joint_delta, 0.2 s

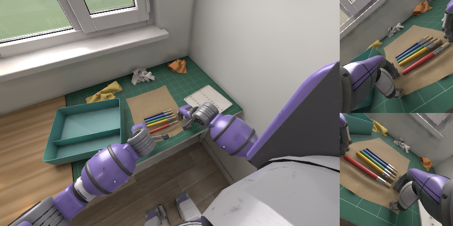R joints 2 30 -13 113 13 -61 23, 372 -228 15, -2 0 -100, 100 3 -2, 34, tips 15 23 124, 24 72 126, 6 72 125, -10 40 66. L joints 37 18 -71 103 -6 -83 75, 367 -18 15, 0 0 -100, -100 -3 0, 35, tips 15 -22 124, 23 -71 126, 6 -72 125, -10 -40 66. Torso joints 518. Base. Head -23 56. Camera 92 -28 602, 51 -22 -83, -40 -92 0

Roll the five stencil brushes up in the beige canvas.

R500499498496498499499482t502518496i499491498m500492498r500500498 L499500499496503502499482t501482496i499509498m500509498r500500497 B500500500
